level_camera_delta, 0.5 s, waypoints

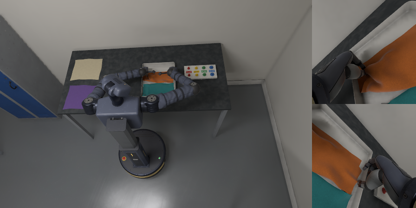R -2 1683 1174, 12 99 2, 2 -2 100, 23, tips 15 20 125, 15 73 125, 6 43 75, -10 40 66, -22 39 60. L -247 1712 1211, 0 100 0, -2 0 -100, 0, tips 10 -41 125, 17 -52 126, 6 -45 63, -10 -43 56, -22 -42 51. Base. Camera 1734, -8 88 46, 100 9 0

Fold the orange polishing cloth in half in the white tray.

R499501488498500501501t500500500i501500500m499500500r500500500l500500500 L500500500t507475491i505524490m500500500r500500499l500500500 B500500500
